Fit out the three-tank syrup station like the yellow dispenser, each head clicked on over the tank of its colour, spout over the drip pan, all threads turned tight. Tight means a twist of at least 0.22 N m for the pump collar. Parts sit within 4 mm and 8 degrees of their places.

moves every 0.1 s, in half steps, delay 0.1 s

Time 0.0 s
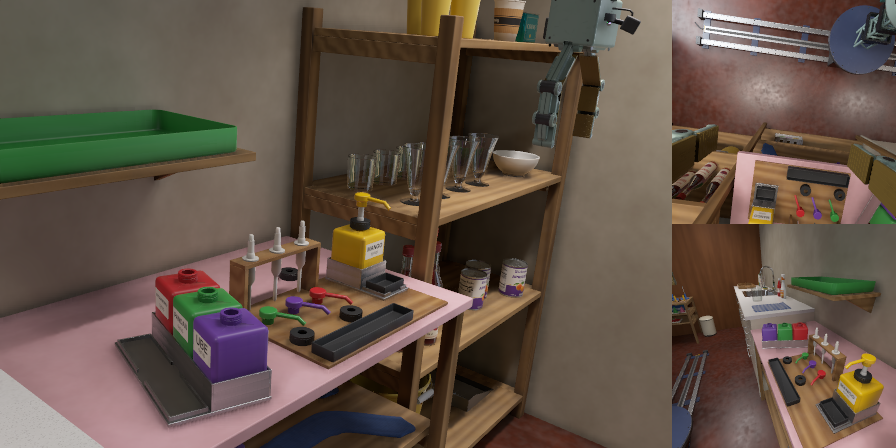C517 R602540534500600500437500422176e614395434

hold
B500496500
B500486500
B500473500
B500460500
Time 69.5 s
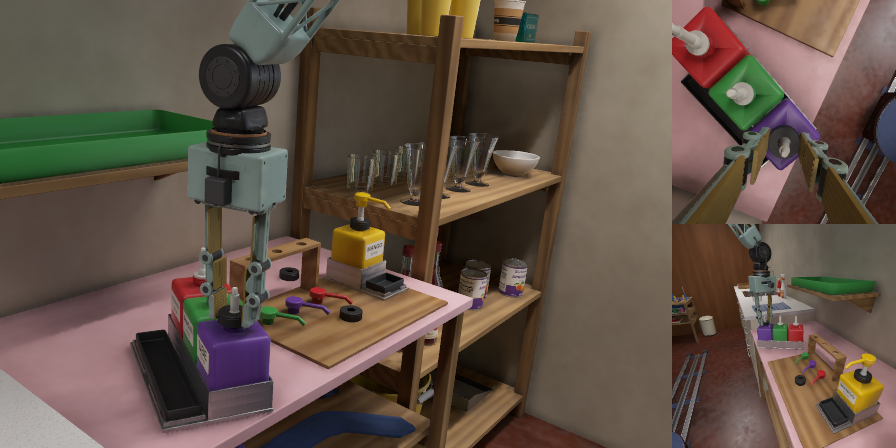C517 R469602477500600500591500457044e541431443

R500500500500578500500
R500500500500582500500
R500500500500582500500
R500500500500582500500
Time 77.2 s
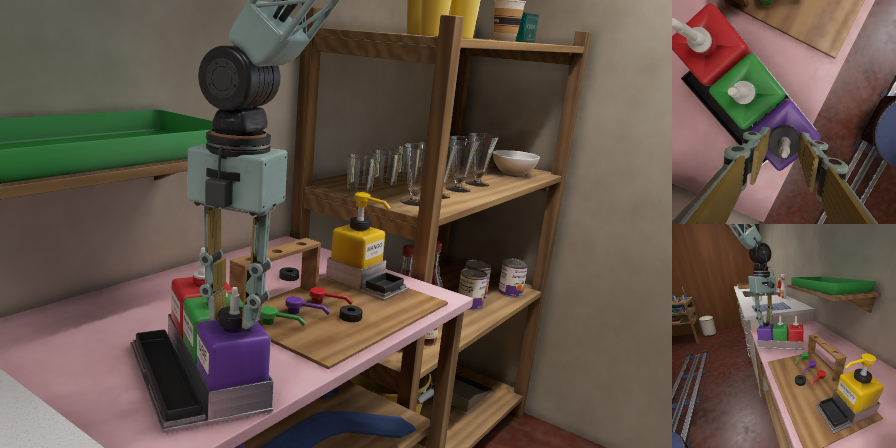C517 R469603477500600500593500463044e541431443

R500500500500538500490
R500502500500568500500
R500502500500580500500
R500502500500582500500
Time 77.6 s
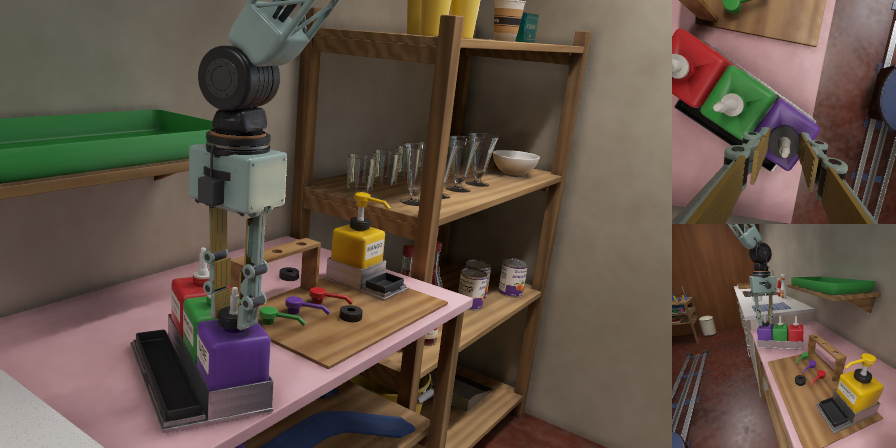C517 R468603477500600500570500428044e541431443

R500502500500580500500
R500502500500580500500
R500502500500582500500
R501502498500582500500
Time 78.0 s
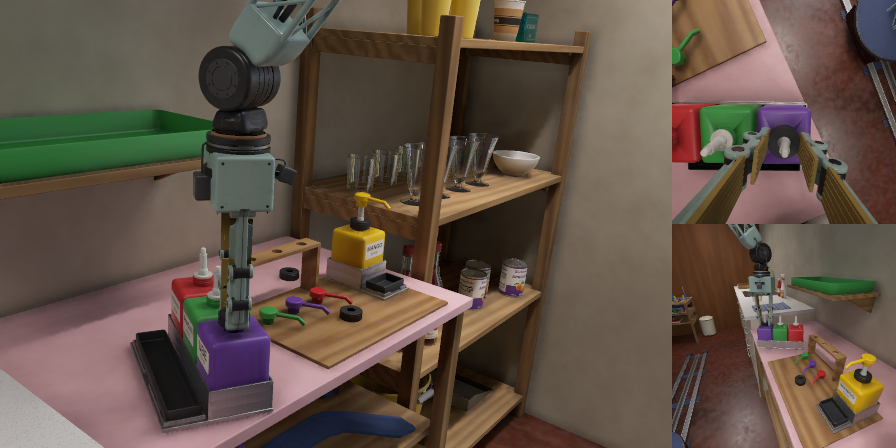C517 R468603477500600500516500401044e541431443

R501502498500582500500
R501502498500582500500
R501502498500580500500
R501502498500580500500
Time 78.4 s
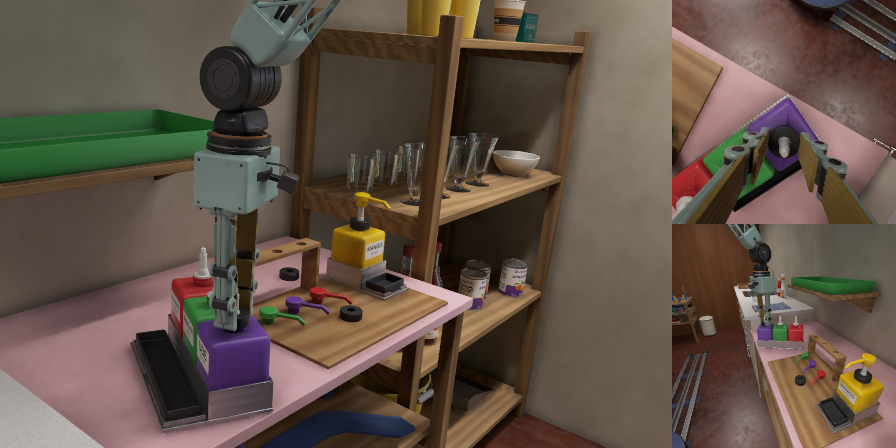C517 R468603477500600500457500410044e541431443

R501502498500582500500
R501502498500582500500
R501502498500582500500
R501502498498580499500
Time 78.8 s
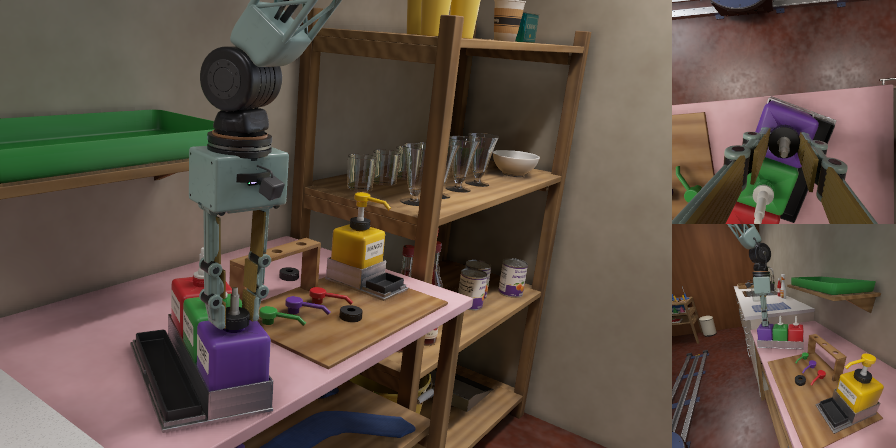C517 R469603477500600500416500445044e541431443

R501502498498580499500
R501502498500582500500
R501502498500582500500
R501502498498582499500
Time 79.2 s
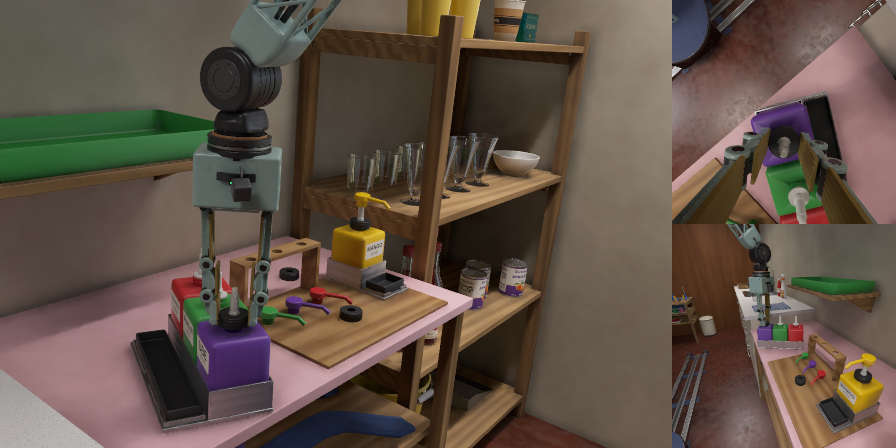C517 R469603477500600501400500503044e541431443

R500502500498582499500
R501502498500580500500
R501502498500580500500
R500502500498582499500
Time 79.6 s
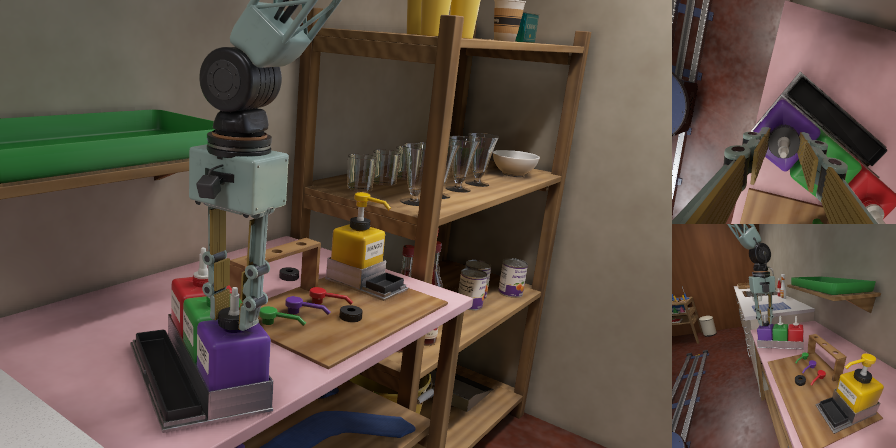C517 R469603477500600500424500565044e541431443

R500502500500582500500
R500502500500580500500
R500502500500582500500
R500502500500582500500
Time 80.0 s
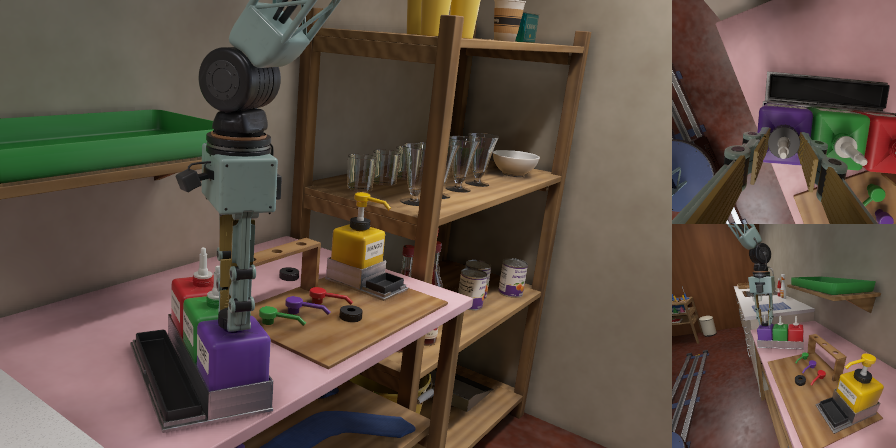C517 R469603477500600500468500595044e540431443

R500502500500582500500
R500502500500566500500
R500500500500534500500
hold
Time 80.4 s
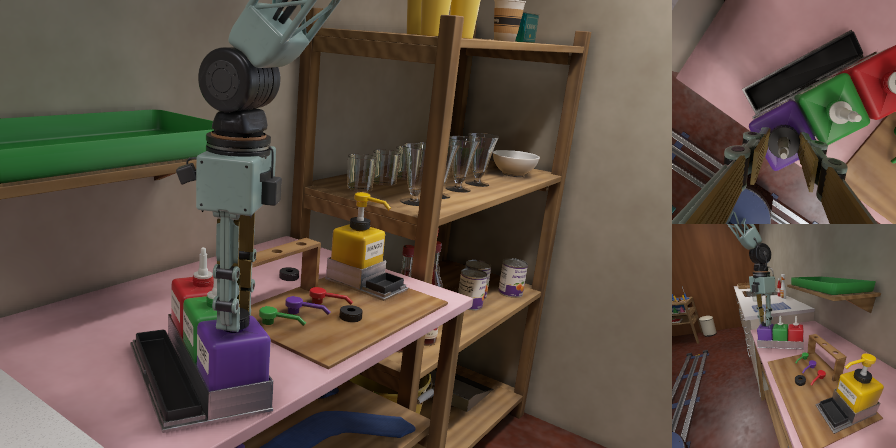C517 R469603477500600500521500598044e540431443

hold
R500500500500500500511
hold
hold
hold
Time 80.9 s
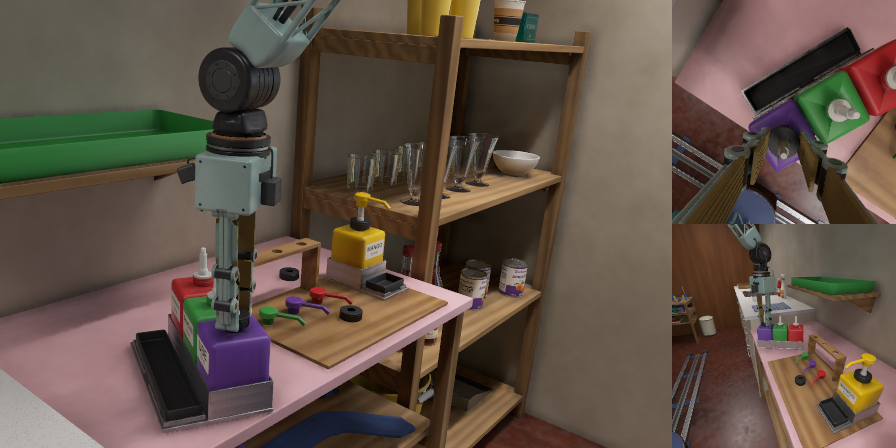C517 R469603477500600500522500598054e540431443

hold
hold
R500500500500496500500
R500500500500468500500
R500500500500438500500
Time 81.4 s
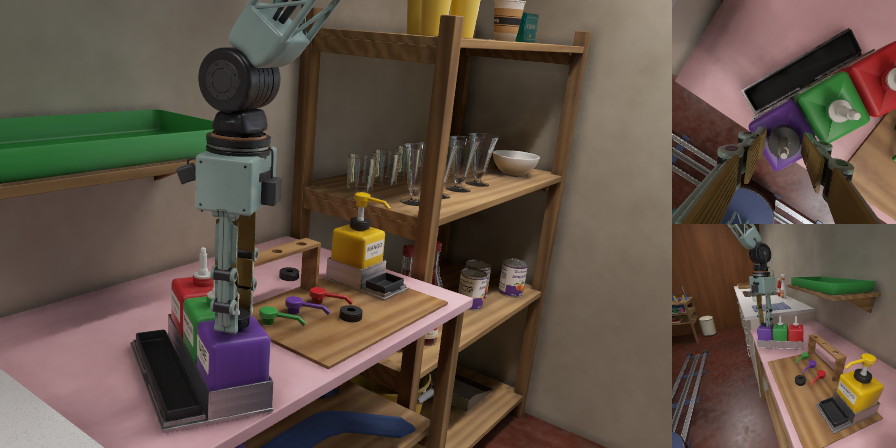C517 R469603477500600500518500598055e540431443

R500500500500422500500
R500500500500418500500
R500500500500418500500
R500500500500418500500
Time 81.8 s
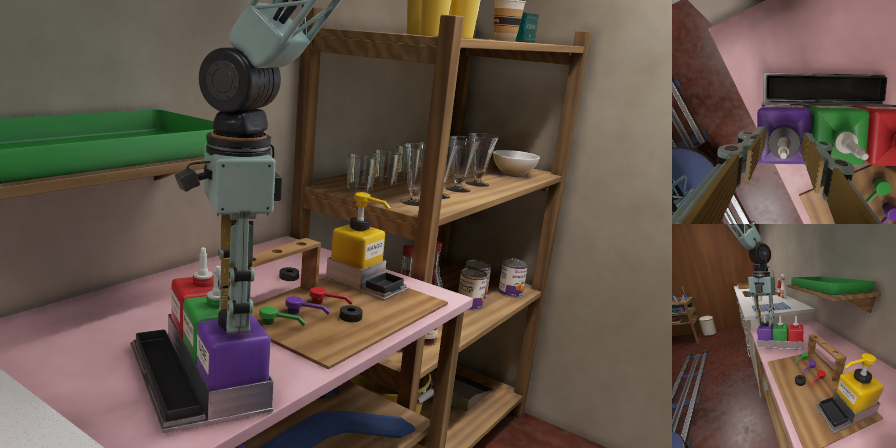C517 R469603477500600500461500592055e540431443

R500500500500418500500
R500500500500420500500
R500500500500420500500
R500500500498418499500
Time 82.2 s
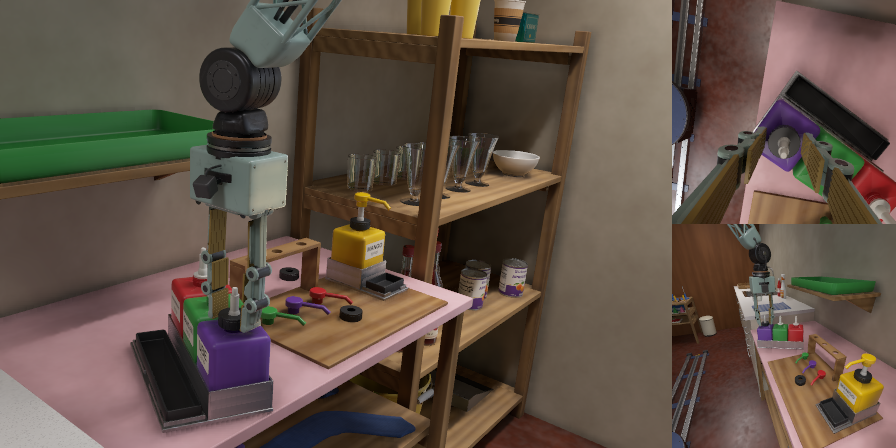C517 R469603477500600500412500547055e541431443

R500500500498418499500
R500502500500420500500
R500500500500420500500
R500500500500418500500
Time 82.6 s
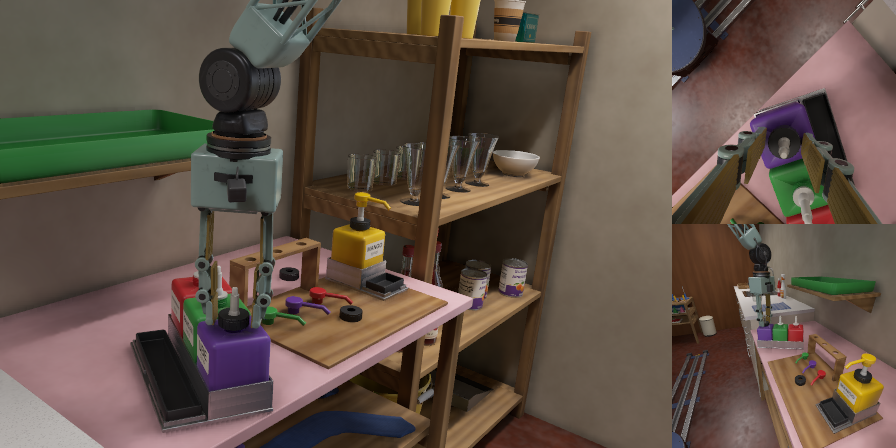C517 R469603477500600500400500495055e540431443

R500500500500420500500
R500500500500420500500
R500500500500418500500
R500500500500418500500
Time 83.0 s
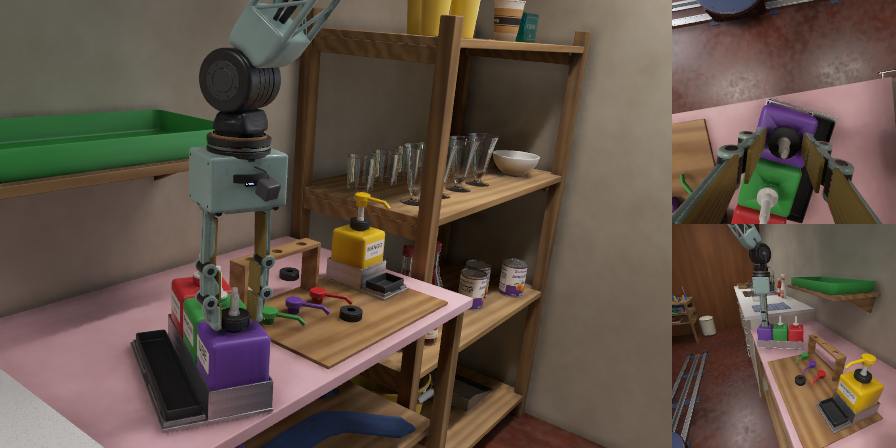C517 R469603477500600500426500432055e540431443

R500500500500420500500
R500500500500420500500
R500500500500418500500
R500500500500418500500
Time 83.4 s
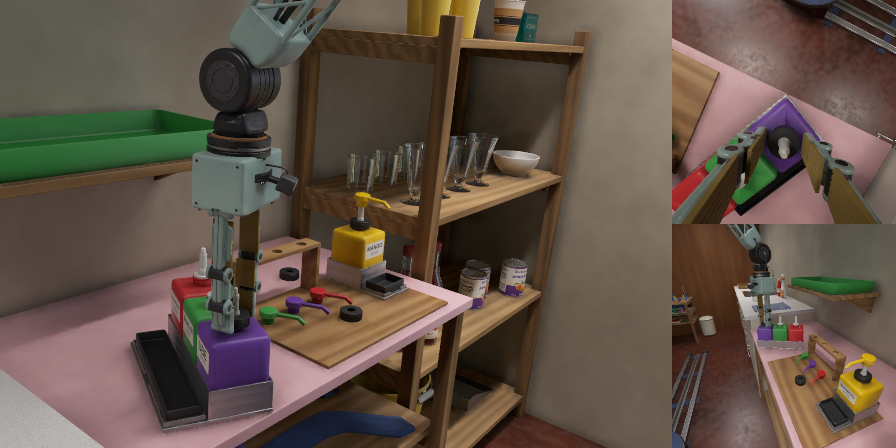C517 R469603477500600500471500404055e541431443

R500500500500420500500
R500500500500420500500
R500500500500420500500
R500500500500420500500
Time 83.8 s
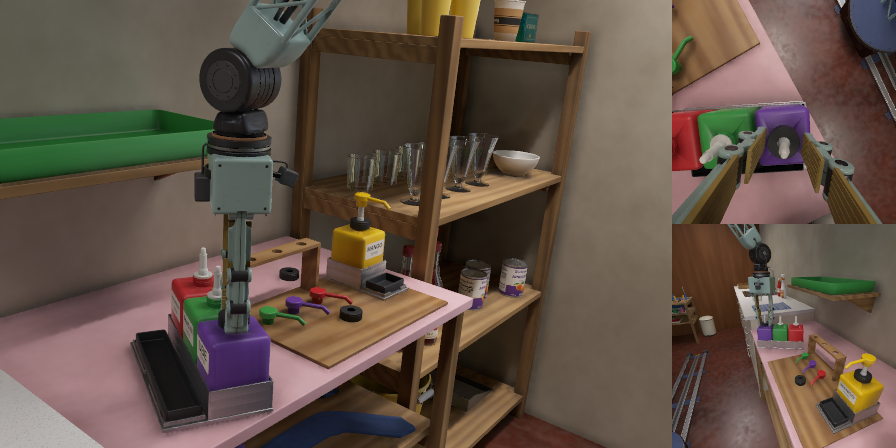C517 R469603477500600500531500405055e541431443

R500500500500418500500
R500500500500418500500
R500500500500418500500
R500500500500430500500
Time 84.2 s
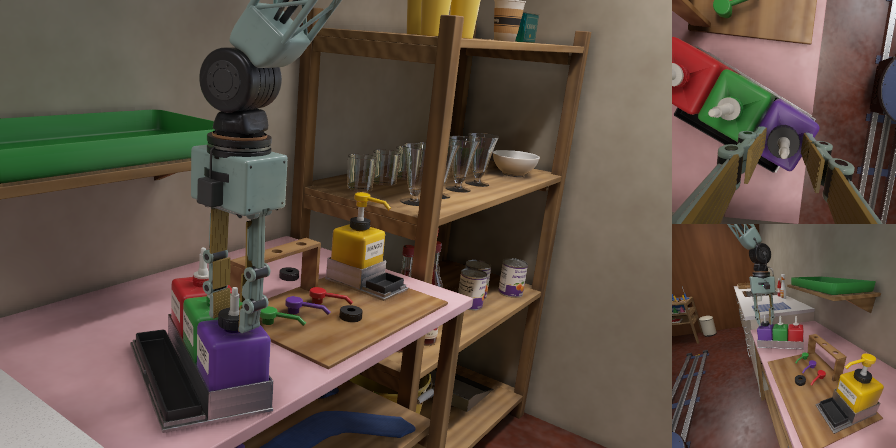C517 R469603477500600500580500440055e541431443

R500500500500460500500
hold
hold
hold
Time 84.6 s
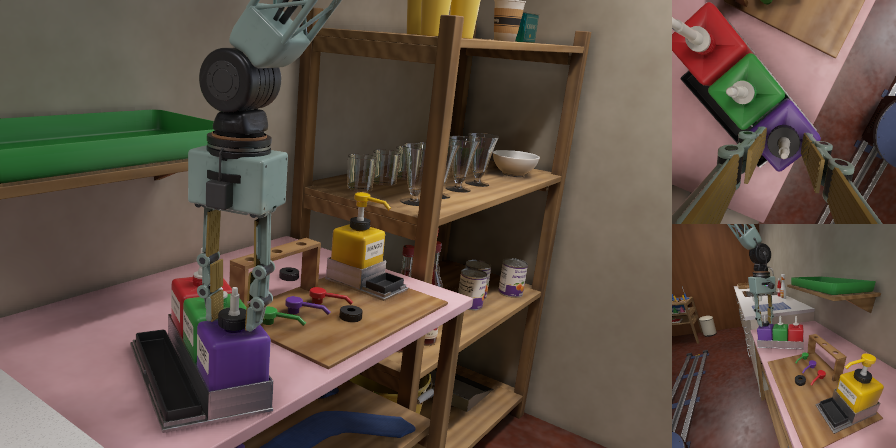C517 R469603477500600500593500463055e541431443

R500500500500500500460
R500500500500500500460
R500500500500500500460
R500500500500500500490
R500500500500500500490
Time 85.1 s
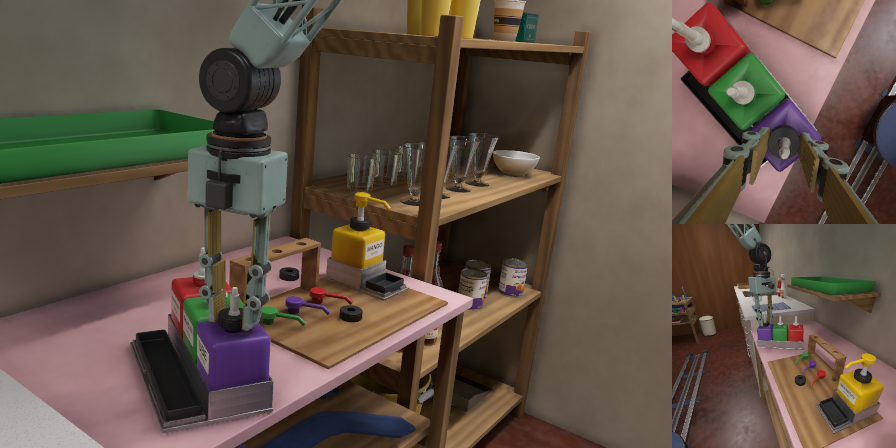C517 R469603477500600500593500463045e541431443

R500500500500500500490
R500500500500510500500
R500500500500542500500
R500500500500572500500
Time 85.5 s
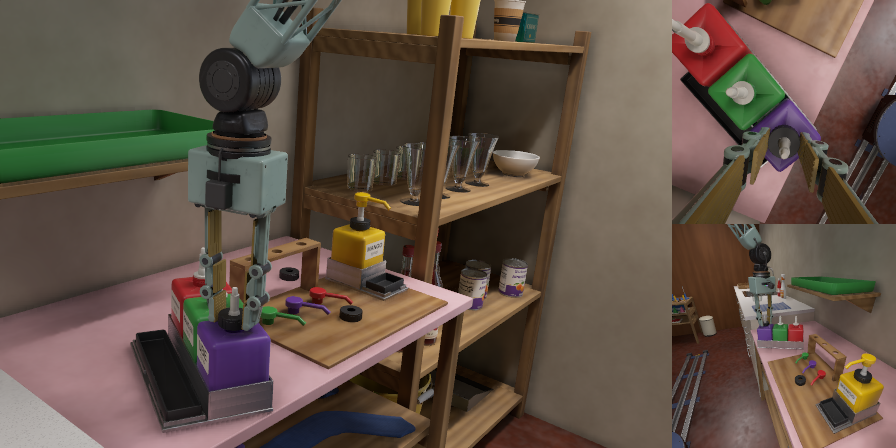C517 R469603477500600500592500460045e540431443

R500500500500582500500
R500500500500582500500
R500500500500582500500
R500500500500584500500
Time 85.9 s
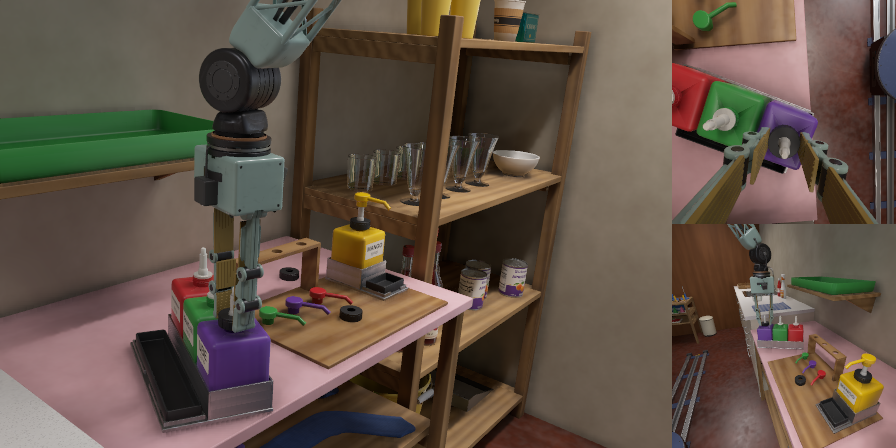C517 R468603477500600500549500413045e540431443

R500500500500584500500
R500500500500582500500
R501500498500582500500
R501500498500582500500
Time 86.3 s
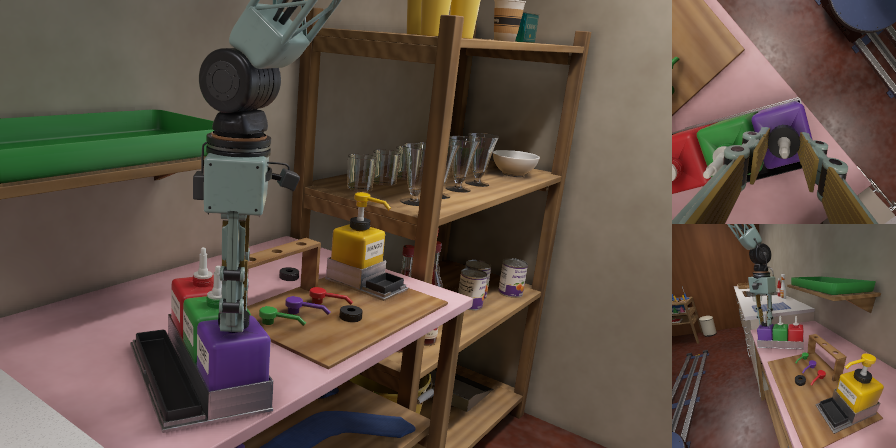C517 R468603477500600500489500401045e540431443

R501500498500584500500
R500500500500584500500
R501500498500584500500
R501500498500582500500
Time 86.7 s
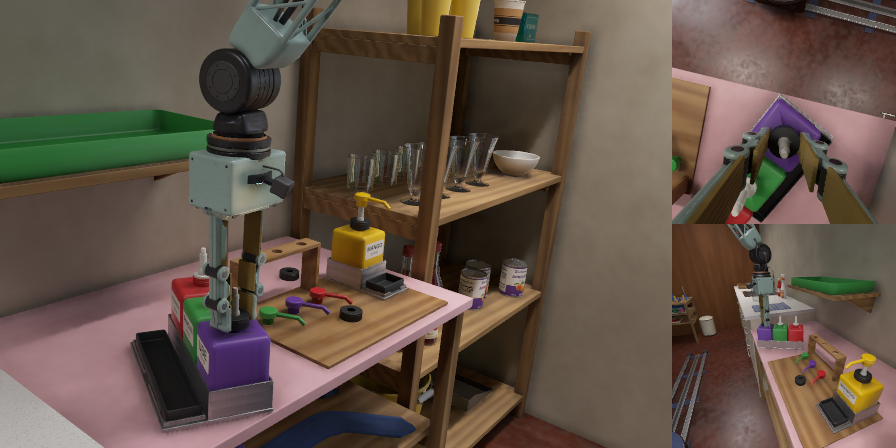C517 R469603477500600500438500421045e540431443

R501500498500582500500
R501500498500582500500
R501500498500582500500
R501500498500584500500
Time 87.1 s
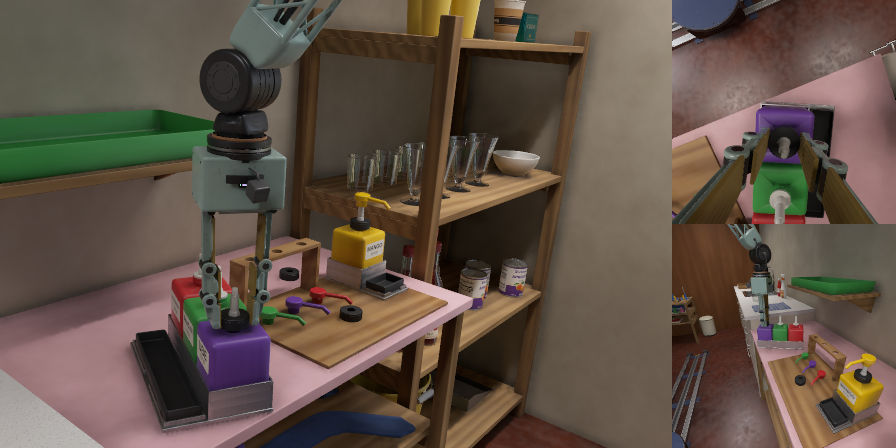C517 R469603477500600500404500471045e540431443

R501500498500584500500
R500500500500584500500
R500500500500584500500
R500500500500582500500
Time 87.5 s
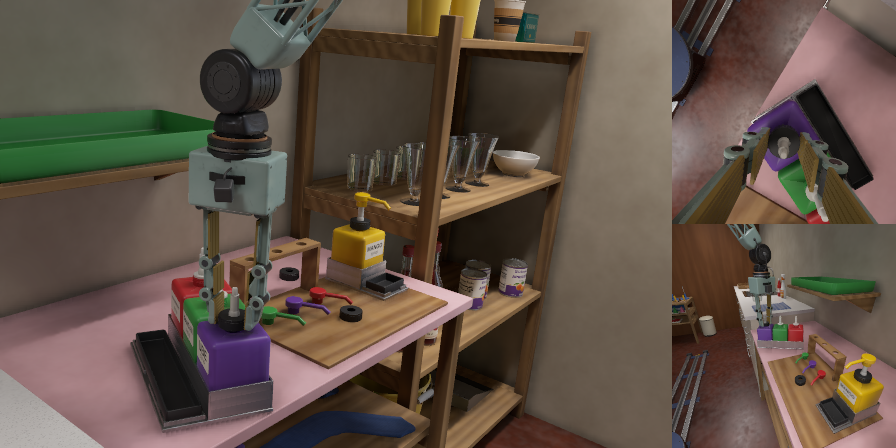C517 R469604477500600500406500533045e540431443

R500500500500582500500
R500500500500584500500
R500500500500584500500
R500500500500582500500
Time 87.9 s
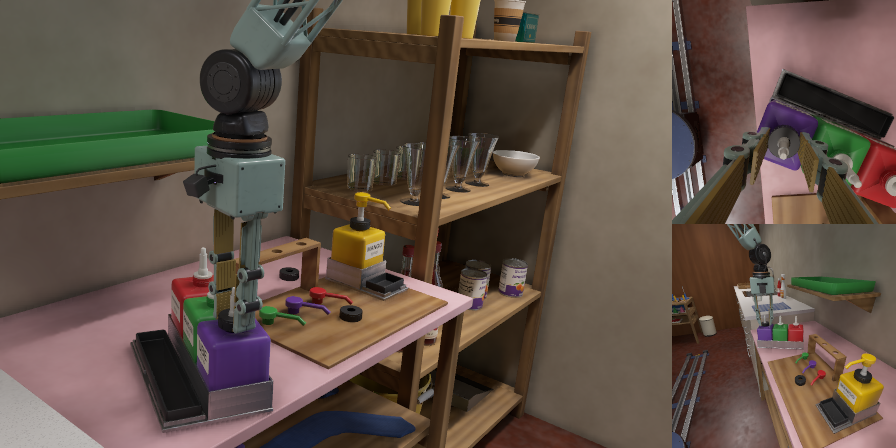C517 R469604477500600500450500587045e540431443

R500500500500580500500
R500500500500558500500
R500500500500530500500
hold
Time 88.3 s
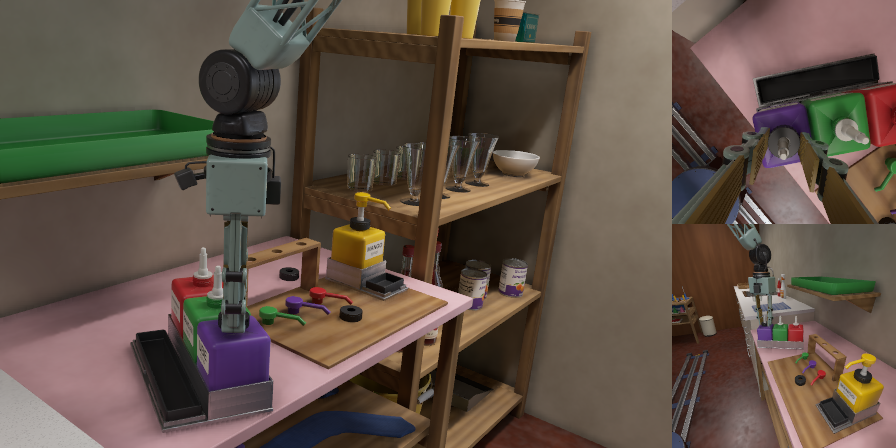C517 R469604477500600500493500600045e540432443

hold
R500500500500502500510
hold
hold
hold
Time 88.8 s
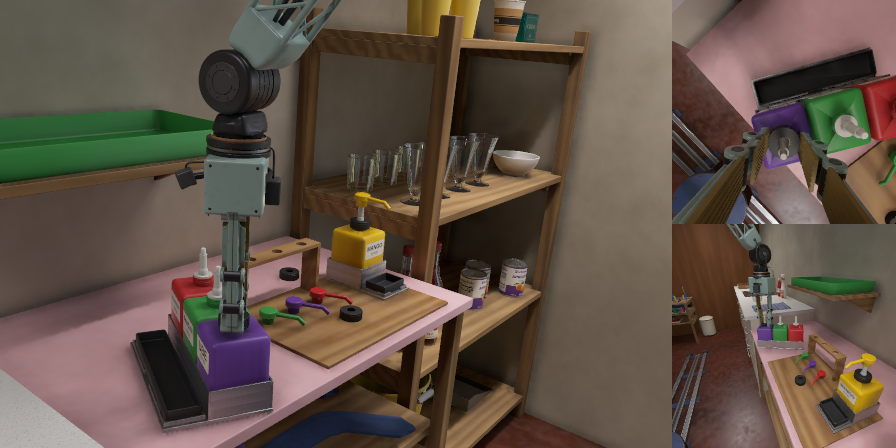C517 R469604477500600500496500600047e540432443

hold
hold
R500490500500496500500
R500462500500480500500
R502434501500460500500
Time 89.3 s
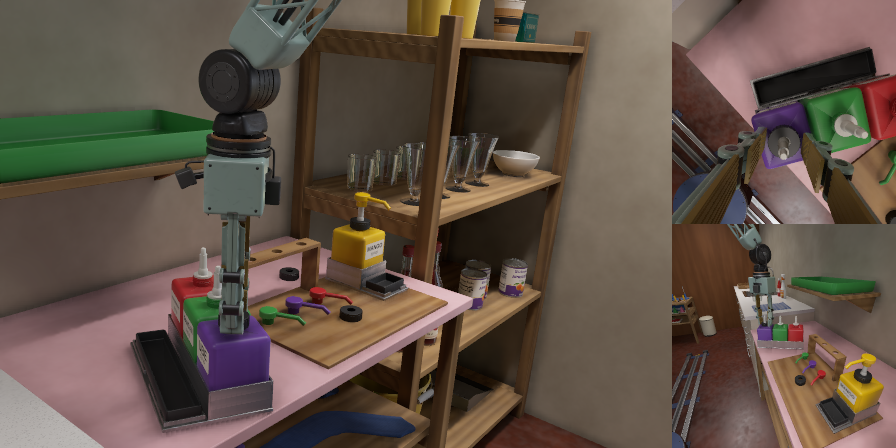C517 R469602477500600500494500600055e542430442

R508418509500446500500
R514426527498440499500
R530452552498440499500
R543486575498440499500
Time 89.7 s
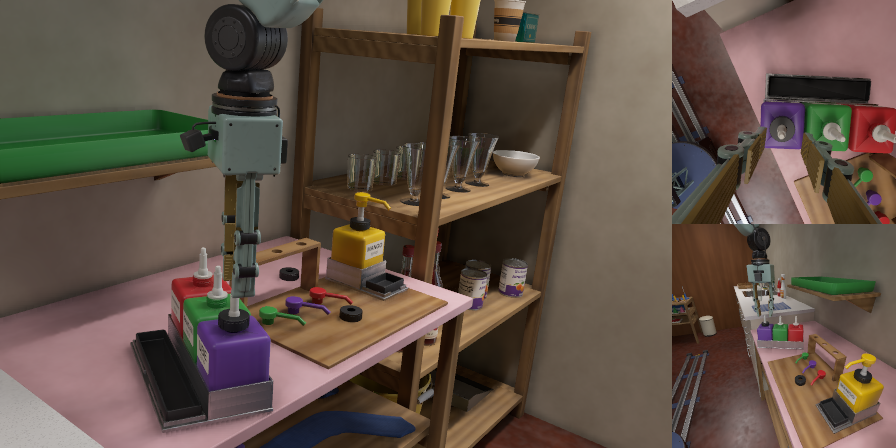C517 R470588479499600501460499592055e548423441

R552514585498438499500
R554528589498436499500
R553538588501436498500
R551544587503438500500
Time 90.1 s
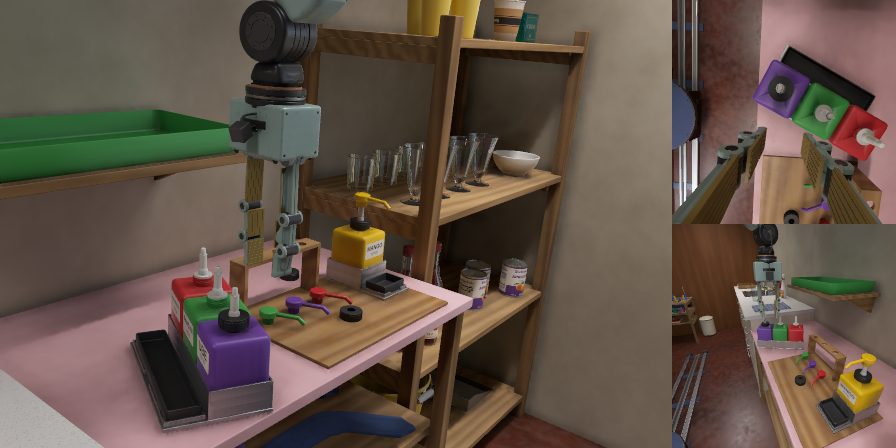C517 R480588496500600499423500564055e554423452

R551548587503438500500
R551546587503438500500
R552546585503436500500
R551546584503438500500
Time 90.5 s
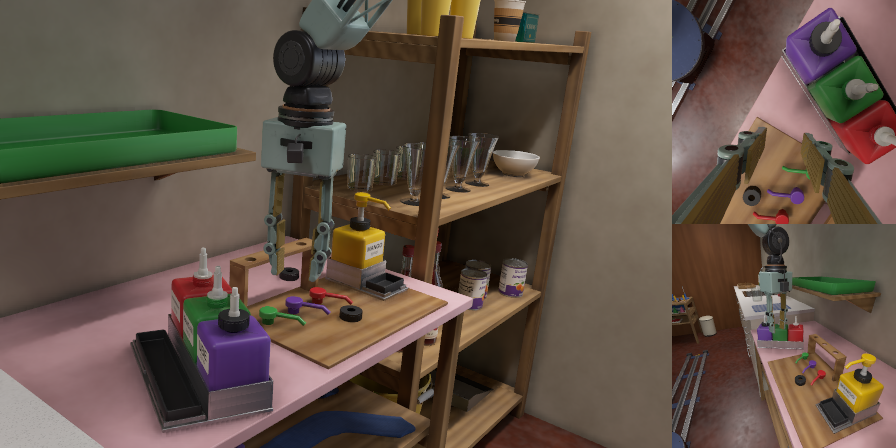C517 R492599517500600499401500516055e557431469

R552546585503438500500
R551546587503438500500
R551544584503438500500
R551546584503438500500
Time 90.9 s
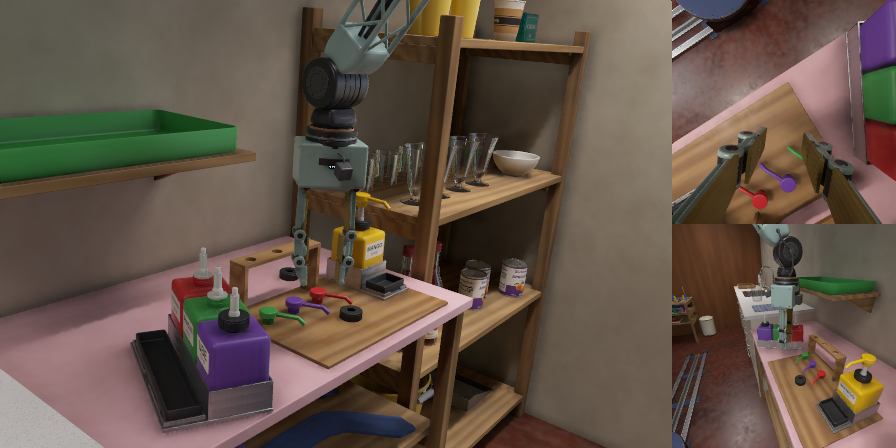C517 R504609536500600498405499470055e561439483

R551548584504438501500
R548544581504440501500
R542536569503448500500
R530528555503462500500
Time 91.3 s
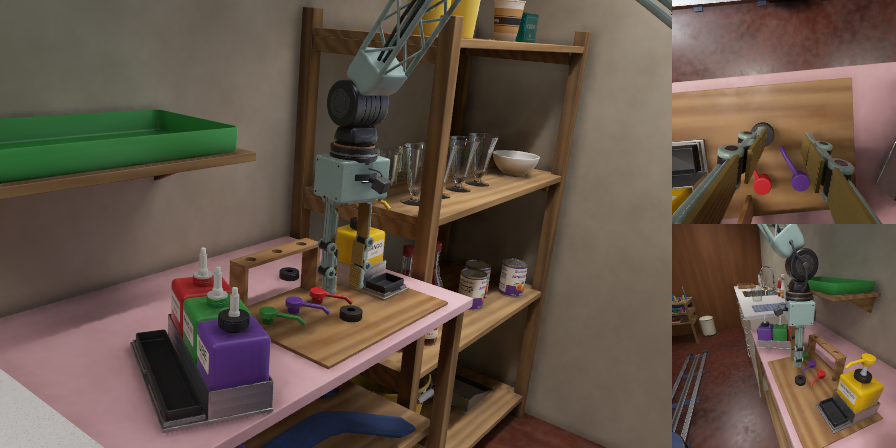C517 R513618551500600498424499434055e565446493

R517514527504480501500
hold
R500498497504500498500
hold
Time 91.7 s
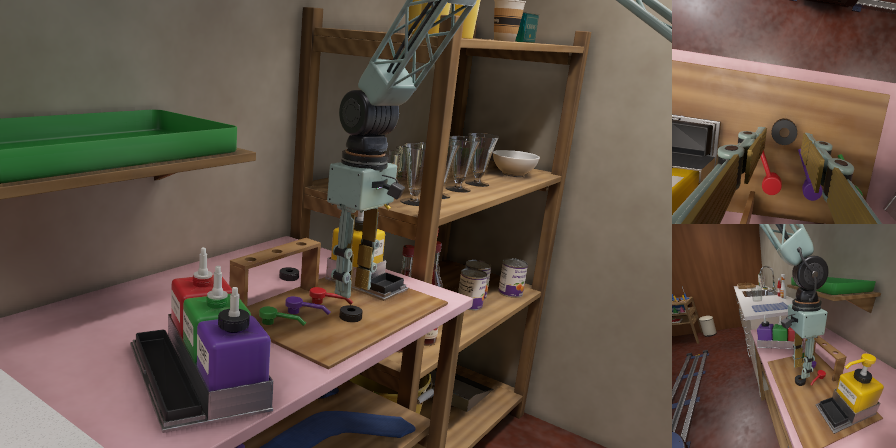C517 R517621559499600499438499422055e568449498

hold
R498520499
R498544499
R500556500
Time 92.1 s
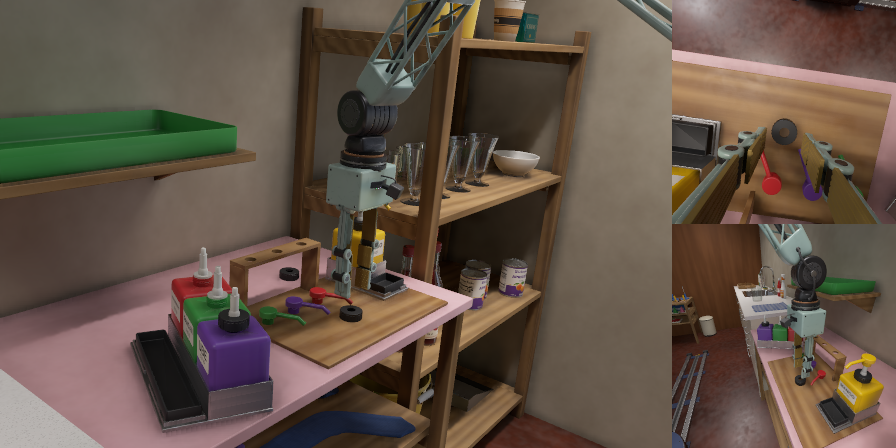C517 R517622558500600500438500422055e566450497

R503548500
R501536498
R501530498
R501516498
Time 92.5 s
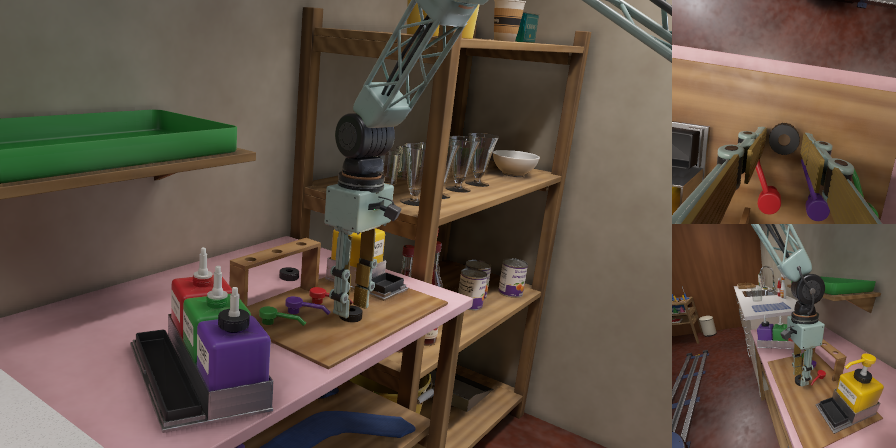C517 R517634558501600500438500422055e564458501

hold
hold
hold
R499500502500500500460
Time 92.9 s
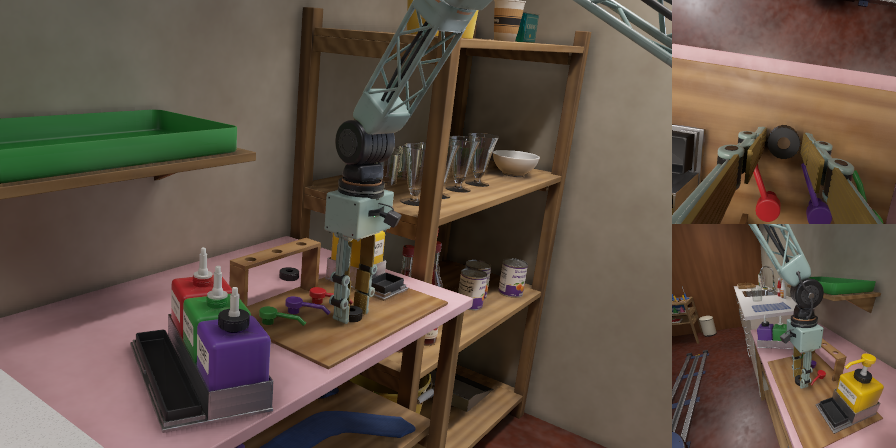C517 R518635558500600500437500422055e564458501

R499500502500500500460
R500500500500500500460
R500500500500500500460
R500500500500500500490
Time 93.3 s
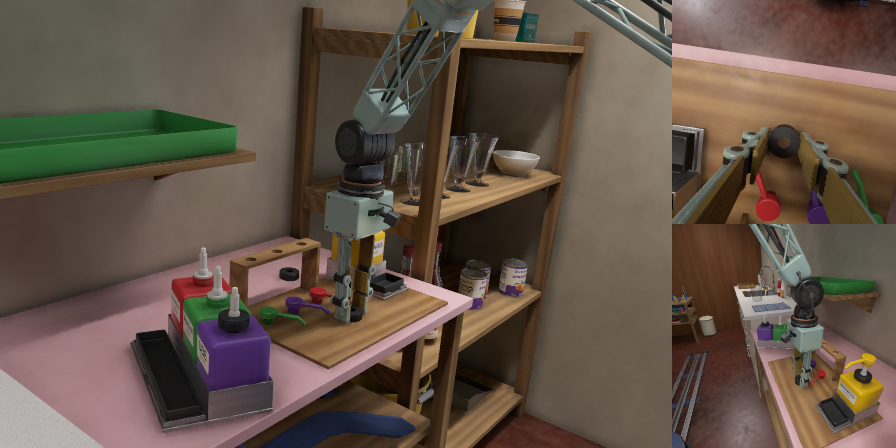C517 R517635558500600500438500422045e564458501

R500500500500500500490
R500496500500500500490
R498470499
R495444496500498500500
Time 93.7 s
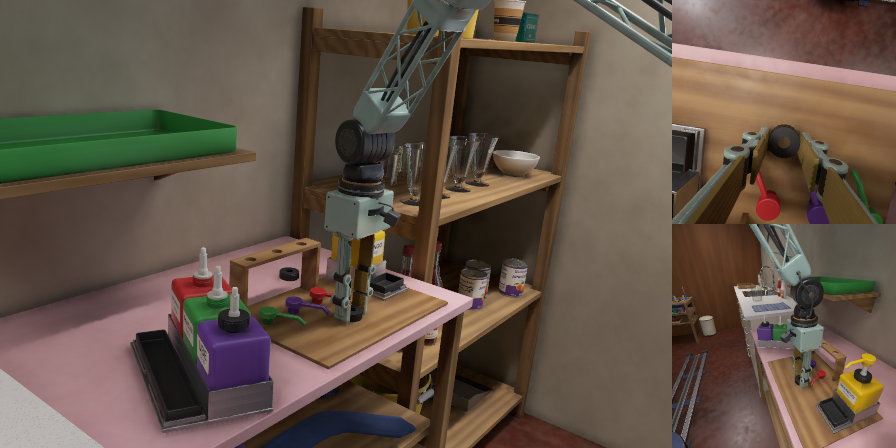C517 R517633558500600500438500422045e564456500

R488432486500484500500
R477442474498466499500
R466452463498446499500
R455458457498432499500
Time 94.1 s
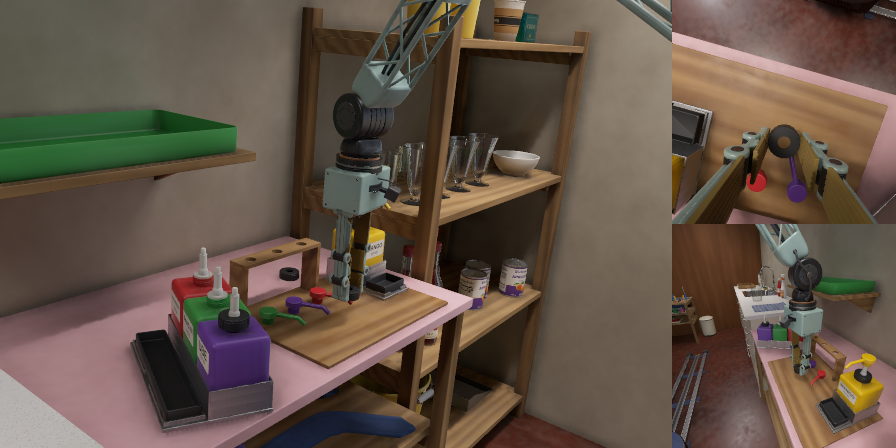C517 R513620553500600501458500409045e564447493

R452462451498426499500
R450462450498424499500
R452458448498424499500
R450458447497426500500
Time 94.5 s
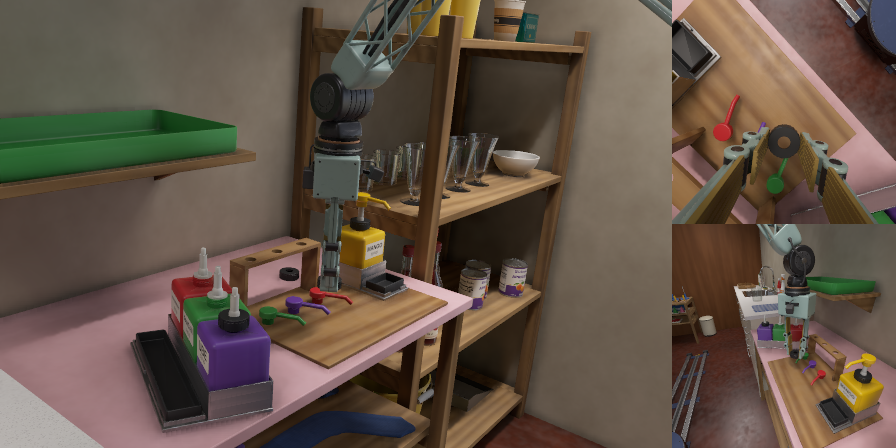C517 R504612544501600501507501400045e561443486

R449462449497426500500
R450460450499424502500
R452460448499424502500
R452460448497424500500
